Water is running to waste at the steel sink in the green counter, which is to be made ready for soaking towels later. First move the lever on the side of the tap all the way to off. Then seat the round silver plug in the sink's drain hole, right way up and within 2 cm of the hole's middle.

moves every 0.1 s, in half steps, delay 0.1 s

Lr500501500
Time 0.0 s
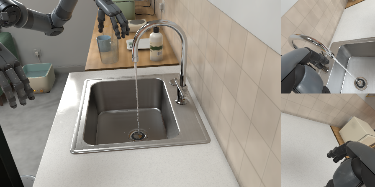C531 R417585401499600500576501435096t517487622i529606624m506607625r482607621e332550358 L468588516499600500424500565096t517513622i529394623m506393625r482393621e393593573

L505514502500498500500t500495502i499506501m500506500r501506500
L511538506501494502500t500489502i499511501m500512500r501512500
L519564507503488501500i499511501m500512500r501512500
L522584505504484498500t500489500i499512500m500512500r501512500
L518596496503480496500t500490500i499512500m500512500r501512500
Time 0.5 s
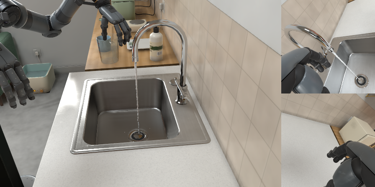C531 R417585401499600500576501435096t517487622i529606624m506607625r482607621e332550358 L471598517499600501420498560080t517502624i528406625m506405625r483406621e390595573

L511600486504476494500t500490500i499511500m500512500r501512500
L502600472506472489500t500489500i499511500m500512500r501512500
L492594460506470484500t500490500i500505500m500505500r500505500
L483578446504470480500t500492500i500505500m500505500r500504500
L476564436503472479500t500498500i500504500
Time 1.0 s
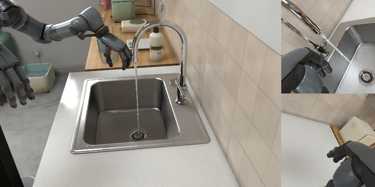C531 R417585401499600500576501435096t517487622i529606624m506607625r482607621e332550358 L472626509509599507407506536047t517485624i526422625m506421625r485422621e378605569

L475548428502472477500t501488498i499510498m500507499
L476534425503474474500t500500499i500501500m500501500
L481522423502476472500t499501500i500497500
L488514424502476472500
L502506424501476473500
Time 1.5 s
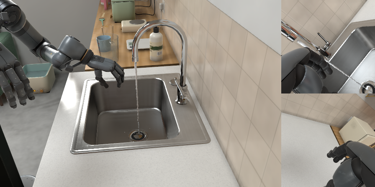C531 R417585401499600500576500435096t517487622i529606624m506607625r482607621e332550358 L467635488530594513405529513042t517483623i526425625m506424625r485423621e378618556

L517498423500478471500
L540492430498480472500
L565488441497482475500
L582488457495484480500e563510437
L594488474495488485500
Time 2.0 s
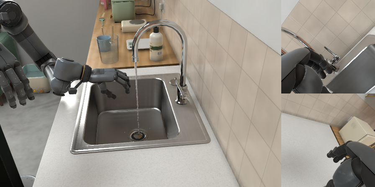C531 R417585401499600500576500435096t517487622i529606624m506607625r482607621e332550358 L481632471549585519414551495042t516483624i526424624m506424625r485423621e392626535

L601490490495492489500
L604492500494494492500
L600492506495496494500
L594494511496498495500
L581496513495500498500
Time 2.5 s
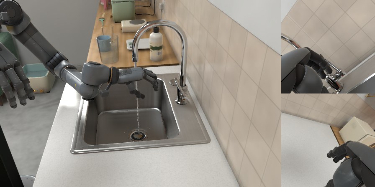C531 R417585401499600500576500435096t517487622i529606624m506607625r482607621e332550358 L508630470554582519418556488042t516483624i526424624m506424625r485423621e406623526

L565496511e532480494
L551496509e527482496
L541496507499500498500e522488494
L526496503
L512498501
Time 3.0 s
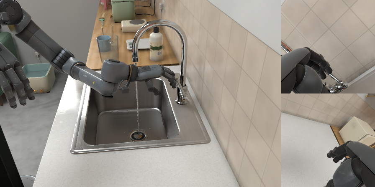C531 R417585401500600500576500435096t517487622i529606624m506607625r482607621e332550358 L521629472555582518419557486041t516483624i526424624m506427624r485423621e413619523

Lm500497500
Lm500496500
hold
L512500501m500495501
L528496502m500495501
